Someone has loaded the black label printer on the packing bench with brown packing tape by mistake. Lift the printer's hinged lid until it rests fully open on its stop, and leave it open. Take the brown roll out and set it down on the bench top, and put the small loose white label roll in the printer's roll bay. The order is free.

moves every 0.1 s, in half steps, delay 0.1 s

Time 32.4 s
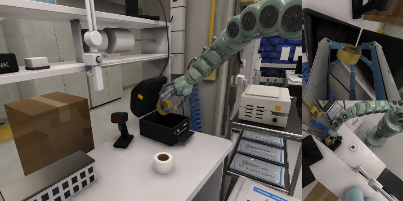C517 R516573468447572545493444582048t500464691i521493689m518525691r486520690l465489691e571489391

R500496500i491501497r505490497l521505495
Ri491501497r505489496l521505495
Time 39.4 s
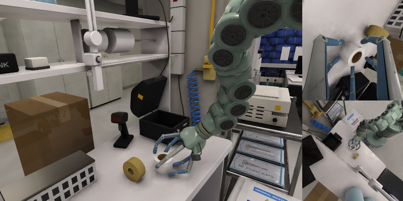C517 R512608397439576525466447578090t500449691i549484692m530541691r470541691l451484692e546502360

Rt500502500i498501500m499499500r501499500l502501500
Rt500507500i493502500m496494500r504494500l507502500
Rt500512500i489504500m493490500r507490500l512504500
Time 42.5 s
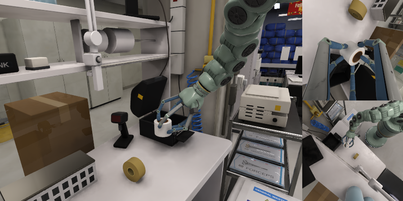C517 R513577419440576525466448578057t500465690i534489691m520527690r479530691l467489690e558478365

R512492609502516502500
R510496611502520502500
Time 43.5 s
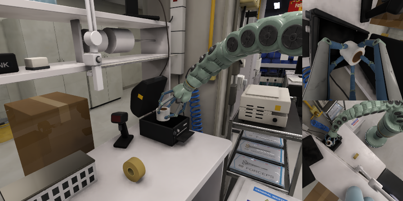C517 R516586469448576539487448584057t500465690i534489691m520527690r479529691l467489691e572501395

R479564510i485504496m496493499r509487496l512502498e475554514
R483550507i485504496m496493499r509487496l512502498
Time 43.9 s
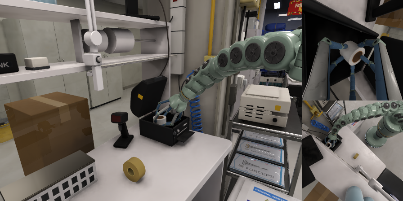C517 R512599472448576540487447584057t500466690i534489691m520527690r479529691l467489691e568513398

R492524501i484504496m496492498r509487496l512502497
R496514500i484504496m496492498r509487496l512502497
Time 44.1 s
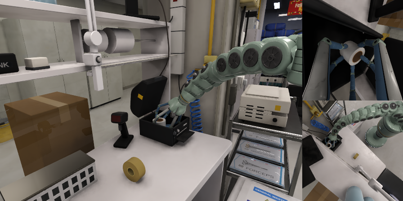C517 R511603472448576540487447584057t500466690i534489691m520527691r479529691l467489691e567517398

Ri484504496m496492498r509487496l512502497
Ri484504496m496492499r509487496l512502497
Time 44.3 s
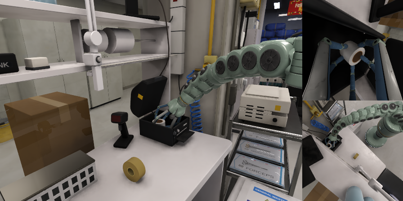C517 R511604472448576540488447584057t500466690i534489691m520527690r479529691l467489691e567518398

R500502500500500500500i484504496m496492499r509487496l511502497
Ri484504496m496492499r509487496l511502497
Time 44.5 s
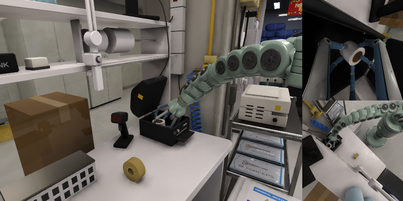C517 R511604472448575540488447584057t500466690i534489691m520527690r479529691l467489691e567518398

Ri484504496m496492498l511502497
Rt500505499i488503497m497494499r507490497l509501498
Rt500502499i496501499m499498499r502497499l503500499
Rt500499500i501500500m500501500r500501500l499500500
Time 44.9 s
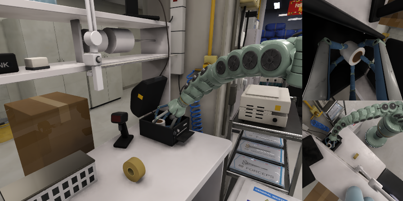C517 R511604472448575541488447584057t500466690i534489691m520527690r479530691l467489691e567518398

Rt500499500i501500500m501501500r499501500l499500500
R498502500t500498500i501500500m501502501r499501500l498499500
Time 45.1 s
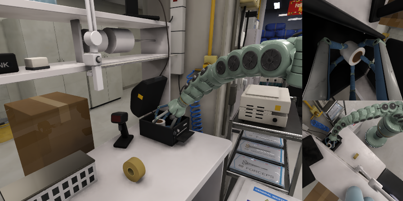C517 R511604472448575540488447584059t500465690i536488691m520527690r478530691l467489691e567518398

Rt500497500i502499500m502503501r499502500l498499500
Rt500494500i505498500m505506500r497504500l493498500
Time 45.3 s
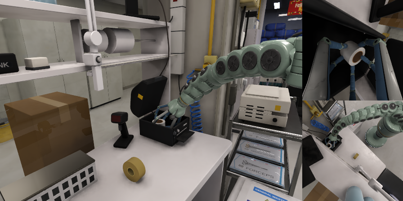C517 R511605472448575540488447584062t500464690i537488691m521529691r477532691l465489691e567519398

Rt500492501i507498500m507510500r496506500l492497500
Rt500493501m505507500
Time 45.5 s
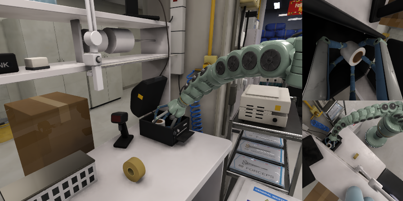C517 R511605472448575540488447584069t500460690i540487691m523532691r475534691l462488691e567519398

Rm502503501l496499501
R500496500
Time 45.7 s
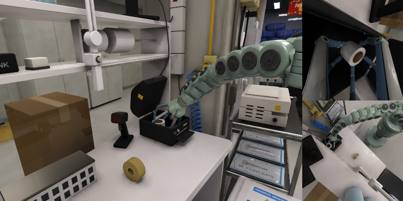C517 R510605472448575540488447584079t500455691i543486691m527537691r473537691l457486691e567519398

R504480496t500499500
R509460493
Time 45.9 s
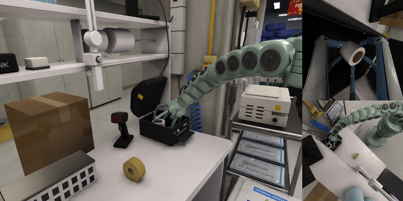C517 R511604472448575540488447584080t500454691i543486691m527537691r473537691l456486692e567518398

R517434487
R523416484
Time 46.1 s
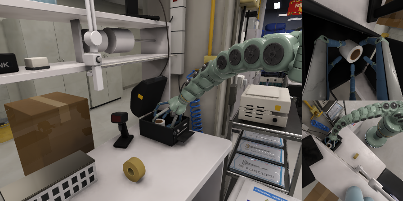C517 R512599471448575541488447584080t500454691i543486691m527537692r473537691l456486692e568514398

R532408476500502500500
R538408469502504502500t500497501i503499501m502503500r498502501l497499500
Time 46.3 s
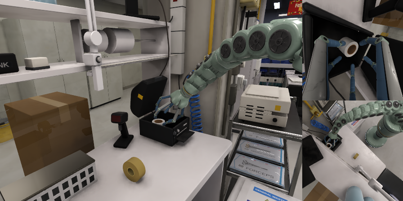C517 R514590469448575541488446583080t500454691i544486691m527537692r473537691l456486692e569505396

R549424460504508506500t500491501i509497501m505507500r495507501l492497500
R560442454505512508500t500487500i513496500m508511500r492511500l487496500
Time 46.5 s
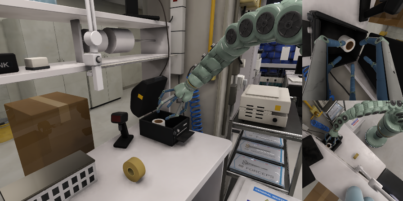C517 R519580466448574543491445583083t500452692i545485692m528539692r472539692l455485692e571494392

R566458447507516509500t500484500i516495500m510513500r490513500l484495500e538432449
R569468439507516511500t500484500i516495500m510514500r490514500l484495500e542446447
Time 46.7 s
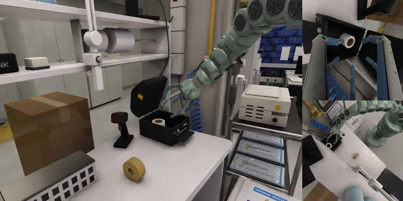C517 R525575461448570548497442581101t500443692i554482692m533546692r467546692l446482692e574485387

R562478449507516509500t500489500i511496500e539464457
R551486466506512504500
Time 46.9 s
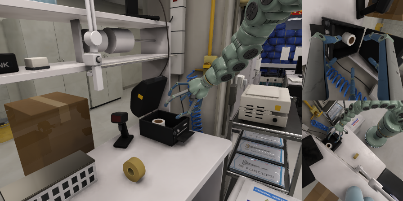C517 R533571455448566554505439579123t500432692i564479692m540555692r460555692l436479692e579479381

R526494480502506502500
hold
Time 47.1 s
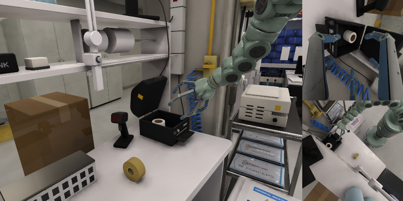C517 R537569452449564557509438578129t500429692i567478692m542557692r458557692l433478692e583477378

hold
hold
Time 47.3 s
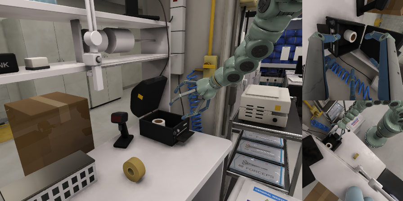C517 R537569452449564557509438578129t500429692i567478692m542557692r458557692l433478692e584476377

hold
hold
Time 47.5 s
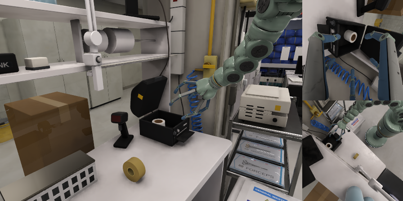C517 R537570452449564557509438578129t500429692i567478692m542557692r458557692l433478692e584476377

hold
hold
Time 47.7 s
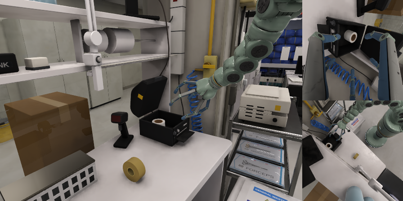C517 R537570452449564557509438578129t500429692i567478692m542557692r458557692l433478692e584476377

hold
hold
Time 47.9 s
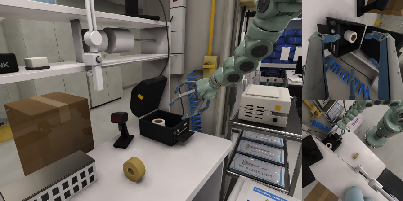C517 R537570452449564557509438578129t500429692i567478692m542557692r458557692l433478692e584476377

hold
hold
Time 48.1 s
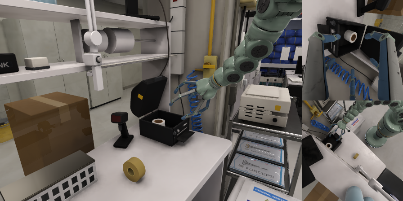C517 R537570452449564557509438578129t500429692i567478692m542557692r458557692l433478692e584476377

hold
hold
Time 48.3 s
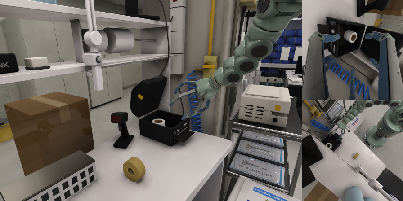C517 R537570452449564557509438578129t500429692i567478692m542557692r458557692l433478692e584476377

done
